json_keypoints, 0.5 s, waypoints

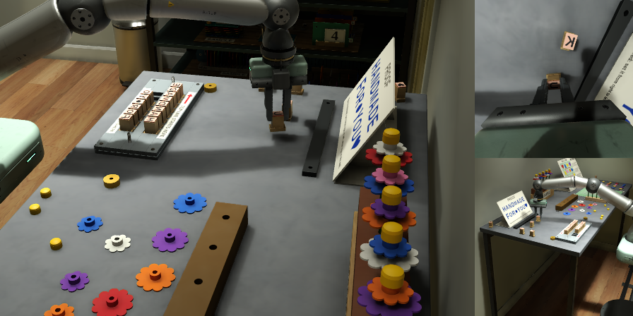R 713 180 52, 0 0 -100, 94 34 0, 23. Base. Camera 925 -948 668, -22 82 -53, 97 24 -3
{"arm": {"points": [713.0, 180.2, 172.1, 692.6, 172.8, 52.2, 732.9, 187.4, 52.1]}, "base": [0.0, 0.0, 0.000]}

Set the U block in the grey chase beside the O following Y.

{"arm": {"points": [633.3, 199.8, 218.6, 623.5, 196.3, 98.6, 642.8, 203.2, 98.6]}}
